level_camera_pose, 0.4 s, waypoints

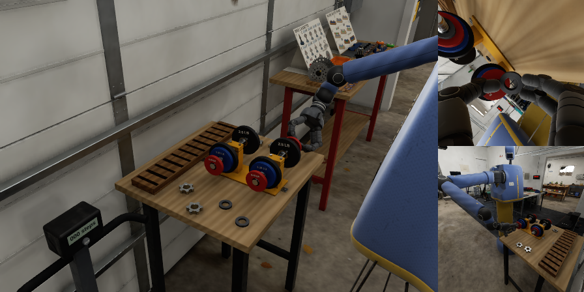R 321 746 1292, -48 50 -72, 75 66 -5, 35, tips 0 -30 158, 15 28 160, -15 27 160. Base. Camera 831, 0 50 86, 100 -1 0
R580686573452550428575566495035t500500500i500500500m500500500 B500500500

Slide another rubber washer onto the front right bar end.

R577682572444509418545587479021t500505497i500495498m500496498
